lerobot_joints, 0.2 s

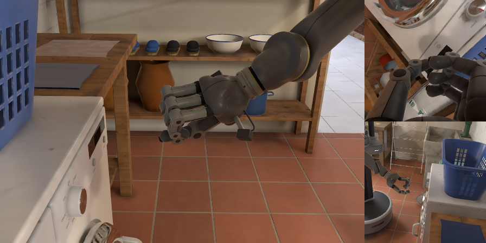R joints 55 66 54 120 -23 -12 -81, 662 90 815, 59 56 -58, -3 74 67, 0, tips 0 0 176, 30 14 132, 0 15 133, -30 14 132. Torso joints 714. Camera 152 557 1146, 65 -64 -40, -70 -71 1
{"j1.pos": 55.1, "j2.pos": 65.9, "j3.pos": 53.9, "j4.pos": 119.7, "j5.pos": -23.4, "j6.pos": -12.2, "j7.pos": -81.2, "grip.pos": 0, "thumb_x.pos": 0.0, "thumb_y.pos": -0.2, "thumb_z.pos": 175.7, "index_x.pos": 30.3, "index_y.pos": 14.1, "index_z.pos": 132.1, "middle_x.pos": 0.0, "middle_y.pos": 14.9, "middle_z.pos": 132.7, "ring_x.pos": -30.3, "ring_y.pos": 14.1, "ring_z.pos": 132.1, "t1.pos": 713.7}

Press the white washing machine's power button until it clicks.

{"j1.pos": 54.1, "j2.pos": 76.9, "j3.pos": 52.4, "j4.pos": 117.7, "j5.pos": -32.0, "j6.pos": -24.1, "j7.pos": -74.1, "grip.pos": 0, "thumb_x.pos": 0.0, "thumb_y.pos": -0.6, "thumb_z.pos": 175.8, "index_x.pos": 30.3, "index_y.pos": 14.4, "index_z.pos": 132.6, "middle_x.pos": 0.0, "middle_y.pos": 15.2, "middle_z.pos": 132.7, "ring_x.pos": -30.3, "ring_y.pos": 14.4, "ring_z.pos": 132.6, "t1.pos": 713.2}
